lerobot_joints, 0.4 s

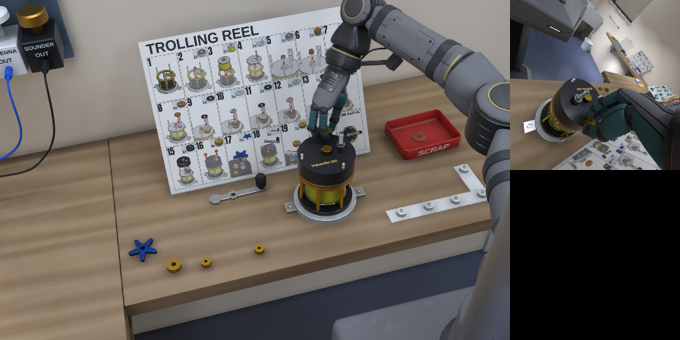R joints 29 84 89 52 -48 99 -96, 534 75 961, 0 0 -100, -54 84 0, 11, tips 13 28 105, 20 51 105, 5 51 105. Torso joints 578. Base. Camera -220 350 1658, 70 -12 -70, -23 -97 -6
{"j1.pos": 29.2, "j2.pos": 83.7, "j3.pos": 89.3, "j4.pos": 51.8, "j5.pos": -47.8, "j6.pos": 98.7, "j7.pos": -96.0, "grip.pos": 14, "thumb_x.pos": 12.8, "thumb_y.pos": 27.6, "thumb_z.pos": 104.7, "index_x.pos": 20.2, "index_y.pos": 51.2, "index_z.pos": 105.5, "middle_x.pos": 5.4, "middle_y.pos": 51.3, "middle_z.pos": 104.7, "t1.pos": 578.3, "forward.pos": 0.0, "left.pos": 0.0, "turn_left.pos": 0.0}

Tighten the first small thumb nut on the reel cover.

{"j1.pos": 53.4, "j2.pos": 77.4, "j3.pos": 87.5, "j4.pos": 89.7, "j5.pos": -53.8, "j6.pos": 58.2, "j7.pos": -41.8, "grip.pos": 0, "thumb_x.pos": 14.2, "thumb_y.pos": 42.2, "thumb_z.pos": 99.4, "index_x.pos": 19.2, "index_y.pos": 43.8, "index_z.pos": 103.5, "middle_x.pos": 5.4, "middle_y.pos": 47.0, "middle_z.pos": 102.9, "t1.pos": 578.5, "forward.pos": 0.0, "left.pos": -0.1, "turn_left.pos": 0.0}
